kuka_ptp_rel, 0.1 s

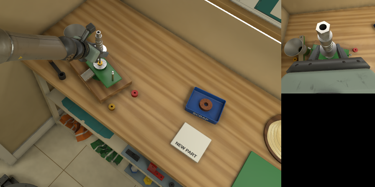R joints 1 32 0 103 19 0 -20, 715 -7 186, 71 -1 -71, -1 -100 0, 54. Torso joints 579. Base. Camera 225 -476 1052, 44 23 -87, 60 -79 10

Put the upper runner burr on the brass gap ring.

PTP_REL {A1 0.94, A2 1.53, A3 1.28, A4 0.36, A5 -0.44, A6 -1.98, A7 -0.04}
GRIP(43.8)
